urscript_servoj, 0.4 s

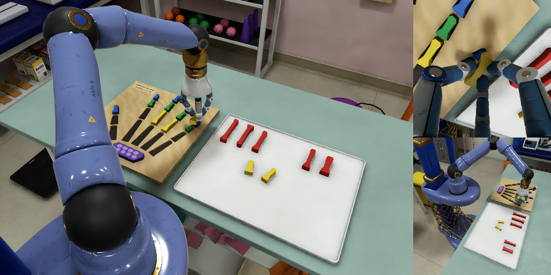R joints -51 59 -60 92 55 64 61, 558 112 66, 0 0 -100, 9 -100 0, 15, tips 0 -17 146, 12 9 145, -12 8 145. Torso joints 500. Base. Camera -113 -287 741, 62 34 -71, 48 -88 -1
servoj([-0.8860, 1.0214, -1.0552, 1.6035, 0.9670, 1.1155, 1.0601])
rq_move(228)
set_thumb([0.000, -0.017, 0.146])
set_index([0.012, 0.009, 0.145])
set_middle([-0.012, 0.008, 0.145])
set_torso([0.500])
set_base([0.000, 0.000, 0.0000])

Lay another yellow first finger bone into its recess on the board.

servoj([-1.0615, 1.0659, -1.0443, 1.4804, 0.9679, 1.1667, 1.2920])
rq_move(235)
set_thumb([0.000, -0.014, 0.145])
set_index([0.012, 0.007, 0.145])
set_middle([-0.011, 0.006, 0.145])
set_base([0.000, 0.000, 0.0001])
